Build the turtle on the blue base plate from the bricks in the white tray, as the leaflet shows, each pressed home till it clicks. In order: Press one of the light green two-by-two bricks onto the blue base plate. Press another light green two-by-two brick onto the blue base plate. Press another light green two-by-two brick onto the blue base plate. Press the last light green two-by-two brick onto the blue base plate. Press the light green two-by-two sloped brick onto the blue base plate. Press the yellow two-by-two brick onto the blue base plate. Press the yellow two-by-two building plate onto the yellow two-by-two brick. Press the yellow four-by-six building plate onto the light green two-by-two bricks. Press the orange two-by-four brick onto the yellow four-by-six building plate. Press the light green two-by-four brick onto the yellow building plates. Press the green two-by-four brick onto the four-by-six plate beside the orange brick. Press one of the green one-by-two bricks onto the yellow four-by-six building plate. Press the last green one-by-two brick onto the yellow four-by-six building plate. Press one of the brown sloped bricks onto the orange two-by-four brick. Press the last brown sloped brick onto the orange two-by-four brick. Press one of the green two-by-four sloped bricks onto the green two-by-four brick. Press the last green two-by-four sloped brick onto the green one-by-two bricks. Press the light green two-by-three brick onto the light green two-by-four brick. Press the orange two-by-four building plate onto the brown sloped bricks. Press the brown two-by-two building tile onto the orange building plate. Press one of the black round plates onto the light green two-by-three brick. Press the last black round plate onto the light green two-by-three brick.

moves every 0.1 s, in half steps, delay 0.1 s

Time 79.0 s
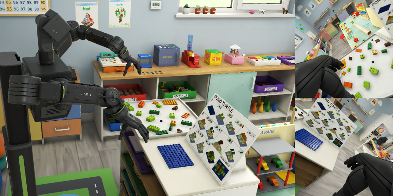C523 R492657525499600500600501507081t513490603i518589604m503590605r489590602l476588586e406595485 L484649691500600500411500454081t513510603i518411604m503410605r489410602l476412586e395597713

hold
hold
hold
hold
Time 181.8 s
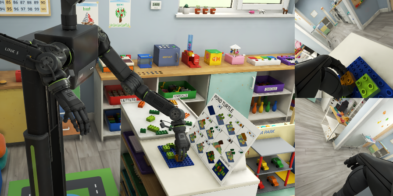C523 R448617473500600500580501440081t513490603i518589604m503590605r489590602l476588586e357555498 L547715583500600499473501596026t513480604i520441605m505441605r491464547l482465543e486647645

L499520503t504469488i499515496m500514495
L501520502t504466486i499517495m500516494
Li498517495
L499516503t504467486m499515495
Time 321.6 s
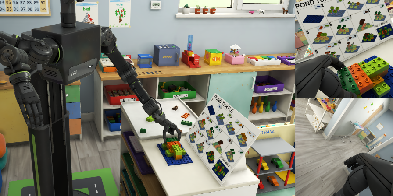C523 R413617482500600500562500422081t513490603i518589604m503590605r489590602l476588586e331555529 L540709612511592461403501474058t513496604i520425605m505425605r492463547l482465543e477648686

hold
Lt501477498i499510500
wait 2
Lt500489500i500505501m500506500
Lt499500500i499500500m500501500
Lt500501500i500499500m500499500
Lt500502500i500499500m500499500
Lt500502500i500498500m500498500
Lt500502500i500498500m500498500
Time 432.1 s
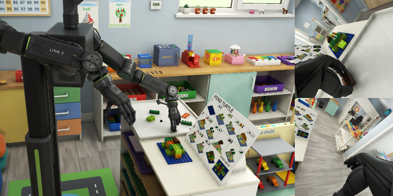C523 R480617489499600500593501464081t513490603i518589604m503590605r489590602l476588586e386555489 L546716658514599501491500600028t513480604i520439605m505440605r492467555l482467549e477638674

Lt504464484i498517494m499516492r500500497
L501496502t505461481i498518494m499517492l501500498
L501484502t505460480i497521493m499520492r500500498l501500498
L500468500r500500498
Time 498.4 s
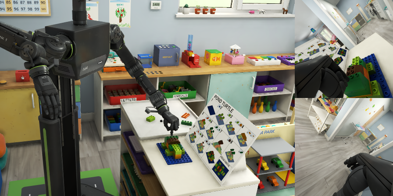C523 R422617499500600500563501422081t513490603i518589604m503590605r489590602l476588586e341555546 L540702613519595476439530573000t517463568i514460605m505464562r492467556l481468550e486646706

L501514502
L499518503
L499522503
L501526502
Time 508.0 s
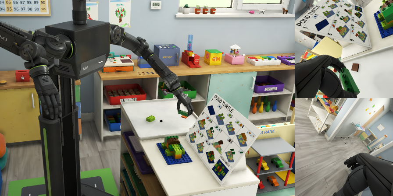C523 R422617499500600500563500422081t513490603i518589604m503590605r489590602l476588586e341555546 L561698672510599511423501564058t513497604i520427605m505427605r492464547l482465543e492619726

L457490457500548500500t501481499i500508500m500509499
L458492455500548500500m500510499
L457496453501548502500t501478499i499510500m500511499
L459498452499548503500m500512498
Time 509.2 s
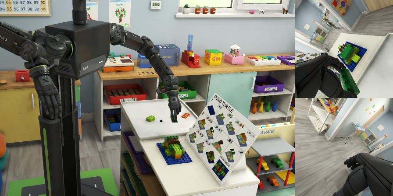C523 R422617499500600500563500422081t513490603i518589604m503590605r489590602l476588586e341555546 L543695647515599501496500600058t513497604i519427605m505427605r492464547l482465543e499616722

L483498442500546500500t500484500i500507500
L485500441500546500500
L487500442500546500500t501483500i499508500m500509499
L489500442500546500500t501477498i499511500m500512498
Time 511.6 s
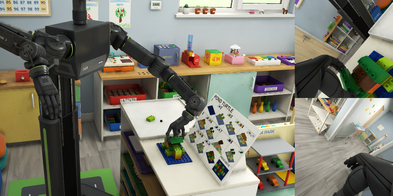C523 R422617499500600500563501422081t513490603i518589604m503590605r489590602l476588586e341555546 L544699598503599486597500526058t513497605i519426605m505427605r492464547l482465543e519627656

hold
L501502502500502500500
L500504500t501476498i500511500m500512498
L500508500502502499500t500478499i500510500
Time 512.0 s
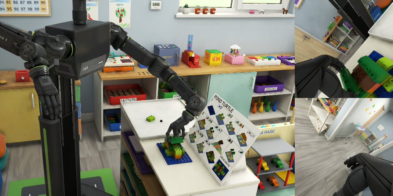C523 R422617499500600500563501422081t513490603i518589604m503590605r489590602l476588586e341555546 L544699598503599486597500526058t513497604i519427605m505427605r492464547l482465543e519627656

L498516501502502499500t500480499i500509500m500510499e500496485
R499502503 L498522501e500496483
L498526501t501478499i499510500m499511499e498498479
L499522503t501477498m499512498e498500484
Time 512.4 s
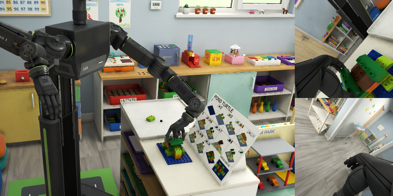C523 R422617499500600500563501422081t513490603i518589604m503590605r489590602l476588586e341555546 L544701598503599487597500525058t512498604i520426605m506426605r492464547l482465543e519627654

L500516504t501476498i499511500e499498492
L500510504t502474498i499512500m500513498e501494497
L500506504e504494500
L500504504t502473497e504494498
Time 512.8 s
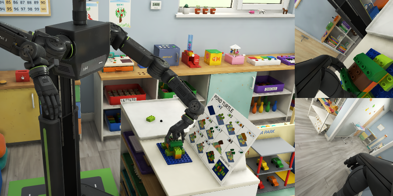C523 R422617499500600500563501422081t513490603i518589604m503590605r489590602l476588586e341555546 L544704598503599487597500525058t513497605i520426606m505427605r492464547l482465543e519627651

L499506503t501471496i499514499m500515497
L499506503t501470496
L498508501
Lt501471496
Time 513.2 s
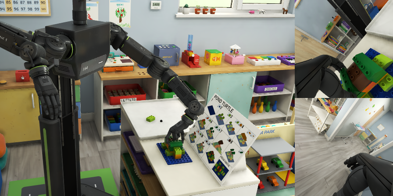C523 R422617499500600500563501422081t513490603i518589604m503590605r489590602l476588586e341555546 L543704598503599487597500525058t513497605i520426606m505427605r492464547l482465543e519626651

L501506502t501473497i500513499m499514498
hold
Lt501475497i500511499m500512498
Lt501477498
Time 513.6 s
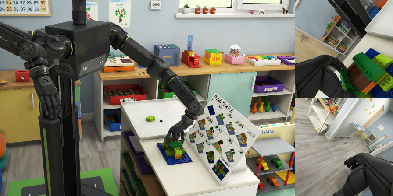C523 R422617499500600500563501422081t513490603i518589604m503590605r489590602l476588586e341555546 L543705598503599487597500525058t513497604i520426605m505427605r492464547l482465543e518627650

Lt500479499i499510500m500511499
Lt500485499i499507500m500508499
Lt500495500i500502500m500503500
Lt500501500i501500500m500499500
Lt500501500i500499500m500499500
Lt500501500i500498500m500498500
Lt500502500i500498500m500498500
Lt500505500i500494500m500494500r500501501l500500501
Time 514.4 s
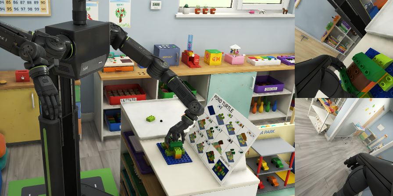C523 R422617499500600500563501422081t513490603i518589604m503590605r489590602l476588586e341555546 L544705598503599487597500525063t513500604i520424605m505424605r492464547l482465543e518627650

hold
Lt500502500r500502505l500501503
Lr500501504l501502505
hold
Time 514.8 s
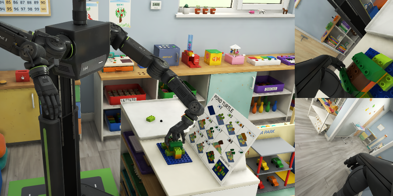C523 R422617499500600500563501422081t513490603i518589604m503590605r489590602l476588586e341555546 L544705598503599487597500525073t513504604i520418605m505419605r492466550l482466545e518627650

Lr500500502l500500502
Ll500500501
L499500503r500500502l500500501
L499498503
L501490502r500500502l500500501
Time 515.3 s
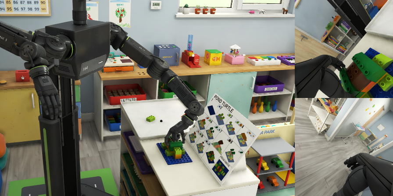C523 R422617499500600500563501422081t513490603i518589604m503590605r489590602l476588586e341555546 L543705598503599487597500525073t513504604i520418605m505418605r492466553l482467548e518627650

L501480502500498500500r500500502l500500501
L500468500500492500500e522474534
L498462501501484502500e524470544
L499470503502472506500l501500501e520474544
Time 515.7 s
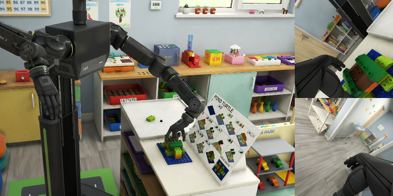C523 R422617499500600500563501422081t513490603i518589604m503590605r489590602l476588586e341555546 L544701598504599487596499527073t513504604i520418605m505418605r492466555l482467549e520625653

L499482503502462506500
L499494503503456507500
L499498503501454508500
L498500501501454508500
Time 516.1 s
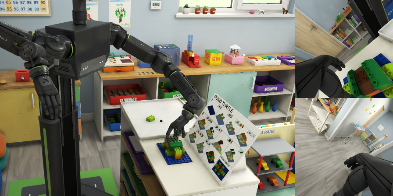C523 R422617499500600500563501422081t513490603i518589604m503590605r489590602l476588586e341555546 L544698598503599490588502547073t513504604i520418605m505418605r492466555l482467550e523622661

L500500500500454506500
L501500502500454506500
L501500502500454506500
L499502503499454507500
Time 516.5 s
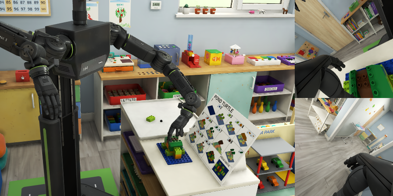C523 R422617499500600500563501422081t513490603i518589604m503590605r489590602l476588586e341555546 L544697598502600492572504569073t513504604i520418605m505418605r492466555l482467550e523623668

L499502503499454507500
L501500502499454507500
L500500500499454507500
L501500502497454508500
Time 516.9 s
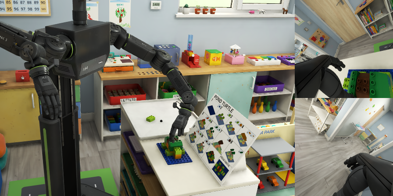C523 R422617499500600500563501422081t513490603i518589604m503590605r489590602l476588586e341555546 L544697598500600492551507586073t513504604i520418605m505418605r492466555l482467550e522623674

L498500501497454508500
L499500503497454508500
L499500503496454506500
L499502503496454506500
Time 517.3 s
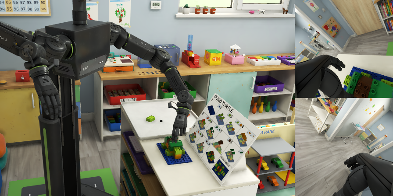C523 R422617499500600500563501422081t513490603i518589604m503590605r489590602l476588586e341555546 L544697598498600491525510596073t513504604i520418605m505418605r492466555l482467550e521623680

L499502503496454506500e505476524
L498502501496454506500
L499500503495454504500
L499500503495454504500e517458504
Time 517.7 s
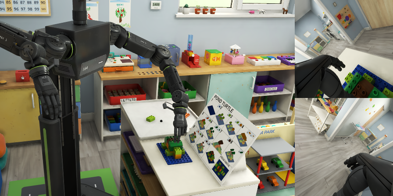C523 R422617499500600500563501422081t513490603i518589604m503590605r489590602l476588586e341555546 L544697598498599488498512599073t513504604i520418605m505418605r492466555l482467550e522620684

L496500502493456505500
L494500500492458507500
L496500500491456506500
L499500503493454503500
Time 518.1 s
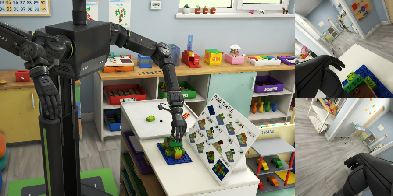C523 R422617499499600500563501422081t513490603i518589604m503590605r489590602l476588586e341555546 L543697598498599484473514595073t513504604i520418605m505418605r492466555l482467550e523617686

L504500505494452502500
L504500505494452500500
L503502503494452500500
L501502502494452500500
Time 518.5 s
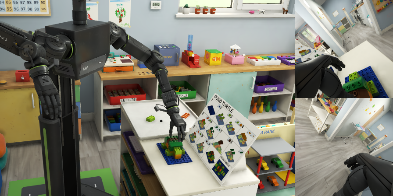C523 R422617499500600500563501422081t513490603i518589604m503590605r489590602l476588586e341555546 L543697598501598481448517584073t513504604i520418605m505418605r492466555l482467550e514629692

L502502504494452500500
L499502503494452500500
L499502503491452499500
L497504503493452499500
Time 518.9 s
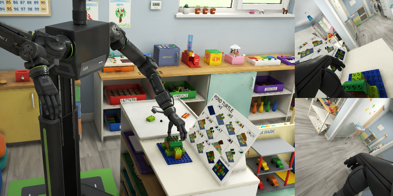C523 R422617499500600500563501422081t513490603i518589604m503590605r489590602l476588586e341555546 L544697598506597478427519566073t513504604i520418605m505418605r492466555l482467550e505639693

L497504503493452499500e458544482
L497504503493452499500
L498502501493452499500
L496502502492452497500
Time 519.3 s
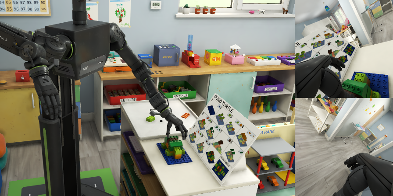C523 R422617499500600500563501422081t513490603i518589604m503590605r489590602l476588586e341555546 L544697598512596476414522546073t513504604i520418605m505418605r492466555l482467550e498647691

L496502502494452496500
L496504500494452496500
L496504500495452498500e467530455
L496504500495452498500
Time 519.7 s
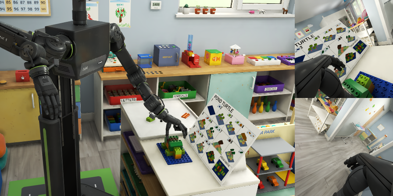C523 R422617499500600500563501422081t513490603i518589604m503590605r489590602l476588586e341555546 L544697598521595476405525516073t513504604i520418605m505418605r492466555l482467550e491653686

L496502500496454495500
L496502500496454495500
L496504500496454495500e452528435
L496504500496452495500e443528428
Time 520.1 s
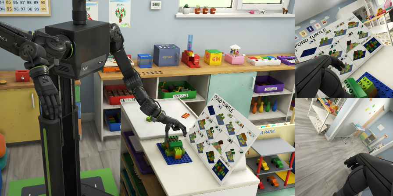C523 R422617499500600500563501422081t513490603i518589604m503590605r489590602l476588586e341555546 L544696598528594479404527492073t513504604i520418605m505418605r492466555l482467550e485658678

L497504499498452494500e438526422
L497504499498452494500e441520418
L497504499498454494500e436514412
L496504500498466496500
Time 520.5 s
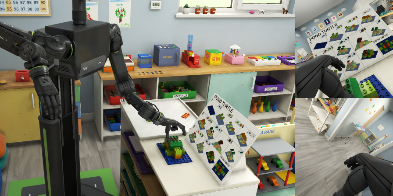C523 R422617499500600500563501422081t513490603i518589604m503590605r489590602l476588586e341555546 L544696598537592487412530463073t513504604i520418605m505418605r492466555l482467550e476662666

L496504500501480497500e468502457
hold
hold
L499502503
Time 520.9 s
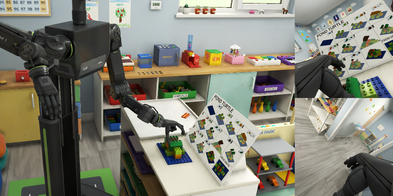C523 R422617499500600500563501422081t513490603i518589604m503590605r489590602l476588586e341555546 L544697598539592491418531452073t513504604i520418605m505418605r492466555l482467550e469663657

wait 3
Lt508495502i500495499m500498500
Lt533476499i501484495m500487500r500501510l500500502
Lt547452486i501475488m499470494r498487535l498498519
Lt538435469i502469480m498463487r494447543l491475536
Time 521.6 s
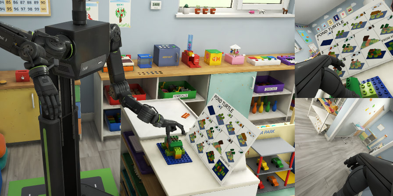C523 R422617499500600500563501422081t513490603i518589604m503590605r489590602l476588586e341555546 L544697598539592492418531452072t525498606i520412604m505414605r492467558l482467551e469663657

Lt505432460m498472485r494418519l485437524
Lt488453470i501489490m499483487r496427491l485434502
Lt490480485i500497496m500493494r499468487l492463491
Lt494496498i498504503m500501501r500492494l499490493
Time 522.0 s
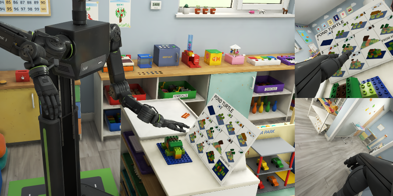C523 R422617499500600500563501422081t513490603i518589604m503590605r489590602l476588586e341555546 L544697598539592492418531452030t558422567i522382585m504376591r486392593l469413584e469663657

Lt497509507i493525518m499525515r501513509l500502501
Lt490520511i492553524m500569510r503551512l503526510
Lt481530508i495566516m501582477r505577486l510556498
Lt472536498i498550504m502559459r505564459l513558474
